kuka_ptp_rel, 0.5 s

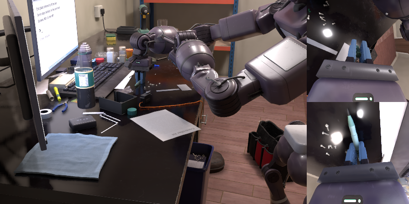R joints 97 48 -47 71 -113 94 -35, 852 -191 762, 0 0 -100, 96 -28 0, 10. L joints 94 35 -48 103 -113 60 -144, 690 -136 864, 13 -75 -65, -69 -54 49, 12. Torso joints 68. Camera 742 1308 1247, 3 -93 -37, -100 -3 0

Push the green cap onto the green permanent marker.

R: PTP_REL {A1 0.95, A2 2.03, A3 1.42, A4 3.80, A5 2.19, A6 2.51, A7 1.35}
R: GRIP(0.0)
L: PTP_REL {A1 -4.05, A2 2.27, A3 3.93, A4 2.70, A5 2.09, A6 -4.01, A7 1.38}
L: GRIP(0.0)
